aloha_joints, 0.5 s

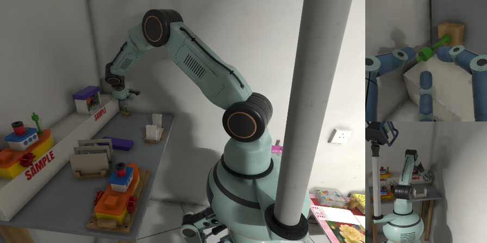R joints 27 40 82 -54 35 -44, 528 -430 102, 13 -65 -75, 53 68 -50, 32, tips 0 -24 147, 21 12 146, -21 12 146. Torso joints 221. Base. Camera 111 515 495, 8 -88 -46, -99 -11 5
[0.474, 0.690, 1.431, -0.950, 0.603, -0.768, 0.23, 0.000, -0.024, 0.147, 0.021, 0.012, 0.146, -0.021, 0.012, 0.146, 0.221, 0.000, 0.000, 0.000]

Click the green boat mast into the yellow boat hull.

[0.490, 0.735, 1.399, -0.981, 0.580, -0.755, 0.23, 0.000, -0.024, 0.147, 0.021, 0.012, 0.147, -0.021, 0.012, 0.147, 0.221, 0.000, 0.000, 0.000]
